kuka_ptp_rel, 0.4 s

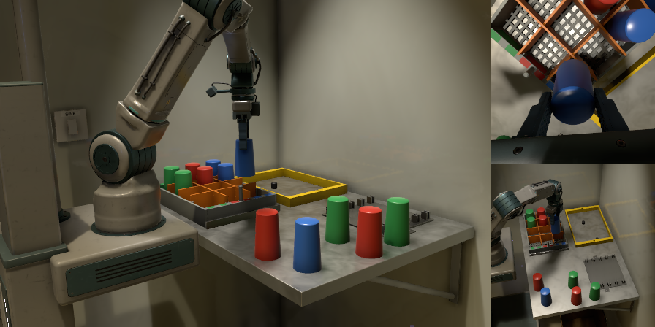R joints -123 -35 -90 121 -39 65 91, 433 82 190, -1 0 -100, 63 77 -1, 48. Torso joints 571. Base. Camera -288 -1002 413, 54 81 -21, 83 -56 -3

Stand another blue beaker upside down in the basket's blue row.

PTP_REL {A1 -14.02, A2 -2.29, A3 -9.70, A4 -1.29, A5 -3.58, A6 -3.99, A7 7.01}
GRIP(44.3)
